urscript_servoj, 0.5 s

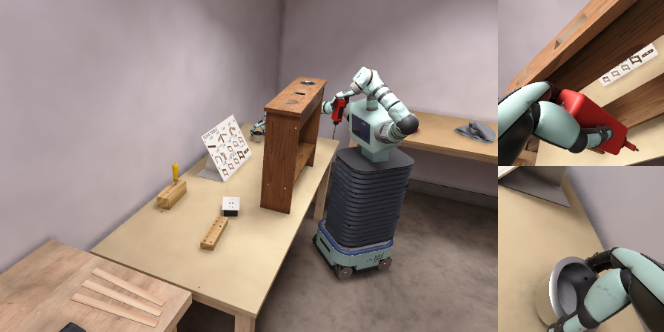R joints 29 73 -14 62 95 -54 6, 546 -616 772, 0 0 -100, 99 -15 0, 79, tips 14 -8 103, 18 88 104, 3 78 106. L joints 126 84 -55 114 143 -108 81, 411 167 1228, 4 -7 -100, -92 38 -7, 32, tips 30 -16 104, 15 -63 105, 3 -58 104. Torso joints 170. Base. Camera 1364 1618 1787, -28 -83 -47, -95 30 4
servoj([0.4982, 1.2748, -0.2468, 1.0811, 1.6519, -0.9454, 0.1025]) # right
rq_move(6) # right
set_thumb([0.014, -0.008, 0.103]) # right
set_index([0.018, 0.088, 0.104]) # right
set_middle([0.003, 0.078, 0.106]) # right
servoj([2.2025, 1.4739, -0.9535, 1.9977, 2.4911, -1.8773, 1.4186]) # left
rq_move(155) # left
set_thumb([0.030, -0.016, 0.104]) # left
set_index([0.015, -0.063, 0.105]) # left
set_middle([0.003, -0.058, 0.104]) # left
set_torso([0.170])
set_base([0.000, 0.000, 0.0000])

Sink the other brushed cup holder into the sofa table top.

servoj([0.5135, 1.4190, -0.2043, 1.1765, 1.7545, -1.0858, 0.2156]) # right
rq_move(52) # right
set_thumb([0.011, 0.000, 0.104]) # right
set_index([0.017, 0.077, 0.107]) # right
set_middle([0.004, 0.064, 0.104]) # right
servoj([2.2044, 1.4727, -0.9539, 1.9955, 2.4927, -1.8791, 1.4194]) # left
rq_move(201) # left
set_thumb([0.027, -0.041, 0.097]) # left
set_index([0.016, -0.050, 0.102]) # left
set_middle([0.003, -0.051, 0.101]) # left
set_base([0.000, 0.000, 0.0001])
